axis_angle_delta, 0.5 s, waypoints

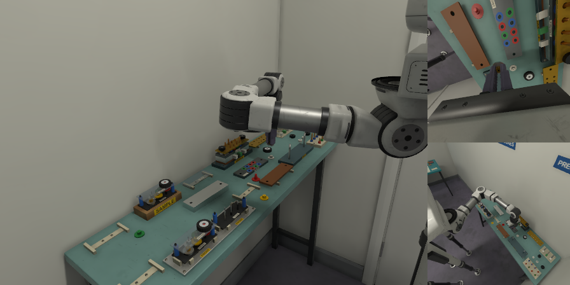R 661 -196 911, 1 0 -100, 99 -13 1, 9. Base. Camera 160 734 1347, 60 -70 -39, -78 -63 -5

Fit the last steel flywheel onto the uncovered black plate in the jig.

position: -3.8 19.6 0.6; rotation: 0.05 -0.01 1.00 3.9; gripper: 0.0
base: 0.0 0.0 0.0
